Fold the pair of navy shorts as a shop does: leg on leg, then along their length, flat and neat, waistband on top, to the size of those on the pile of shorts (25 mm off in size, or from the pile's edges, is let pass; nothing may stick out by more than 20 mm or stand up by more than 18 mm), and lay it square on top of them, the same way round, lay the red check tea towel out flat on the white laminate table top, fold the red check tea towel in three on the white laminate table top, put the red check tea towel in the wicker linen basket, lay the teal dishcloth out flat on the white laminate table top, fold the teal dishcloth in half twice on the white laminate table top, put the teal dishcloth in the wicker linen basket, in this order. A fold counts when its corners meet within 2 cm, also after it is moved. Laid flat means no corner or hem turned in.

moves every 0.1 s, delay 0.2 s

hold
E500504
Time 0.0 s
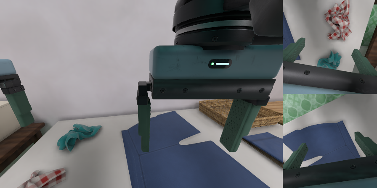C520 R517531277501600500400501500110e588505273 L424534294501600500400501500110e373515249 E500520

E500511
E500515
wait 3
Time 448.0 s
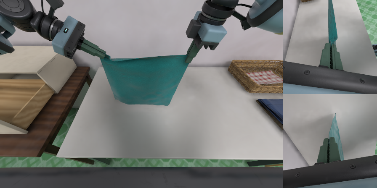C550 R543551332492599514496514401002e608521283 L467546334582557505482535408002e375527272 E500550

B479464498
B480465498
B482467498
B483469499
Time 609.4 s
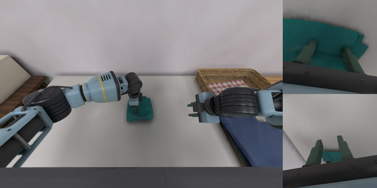C550 R559605310487590542500542409035e634532260 L490635335500600500501500600063e425568296 E500550

L502501490500485500500
L502501490500483500500
L502502490500483500500
L501502490500484500500
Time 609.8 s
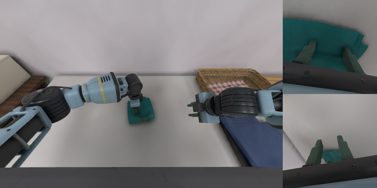C550 R559605310487590542500542409035e634532260 L490635332500600501488499599063e424569296 E500550

L502501489500483500500
L502502488500483500500
L502502488500483499500
L503502487500483499500
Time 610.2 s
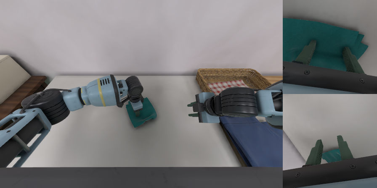C550 R559605310487590542500542409035e634532260 L491635328500600501461499592063e423571295 E500550

L503502487500483500500e498503498
L503502488499483500500
R500500500 L502502488499483500500
L502502489500483500500
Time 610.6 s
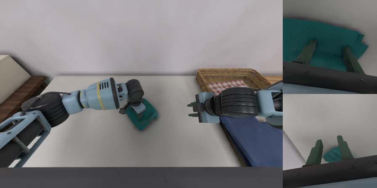C550 R559605310487590542500542409035e634532260 L492635322500600501439499579063e422573294 E500550

L502502490500484500500
L502502491500484500500
L502502491500483500500
L502502490500483500500
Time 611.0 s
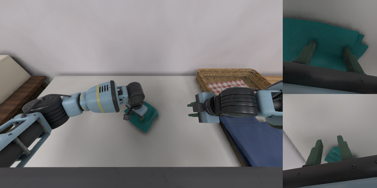C550 R559606310487590542500542409035e634533260 L493635318500600500421500562063e421575293 E500550

L503502490500483500500
L503502490500483500500
L503502489500483499500e500505498
L503502488500483499500
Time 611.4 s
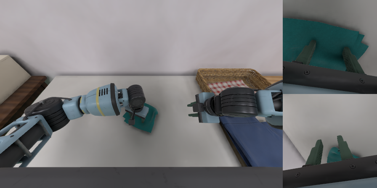C550 R559606310487590542500542409035e634533260 L494635314500600500409500540063e421578292 E500550

L503502489500483500500
L503502489500483500500
L503502489500483500500
L503502488499483500500
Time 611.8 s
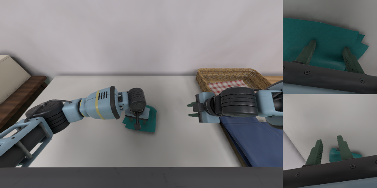C550 R559605310487590542500542409035e634532260 L495635310500600501401500516063e421580290 E500550

L503502488499483500500
L503502489500483500500
L503502489500484500500
L502502491500487499500
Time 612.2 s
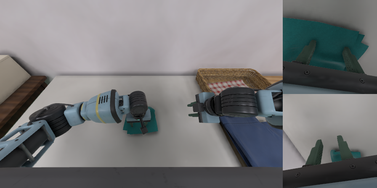C550 R559605310487590542500542409035e634532259 L496635305500600500400500491063e422583289 E500550

L501502494500491499500
L500503497500495500500
L501503498
hold
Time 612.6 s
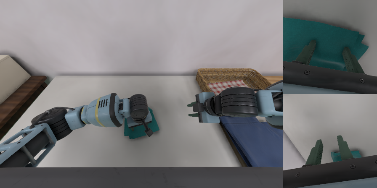C550 R559605310487590542500542409035e634532260 L497635302500600500404500473063e422586287 E500550

L500502499
B499500500
B492500500
B480500500
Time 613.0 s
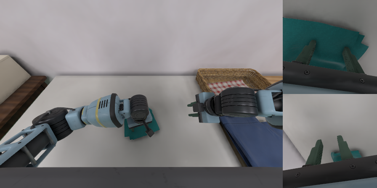C550 R559605310487590542500542409035e634532259 L497635301500600500405500470063e423586287 E500550

B466500500
B453500500
B444500500
B440500500
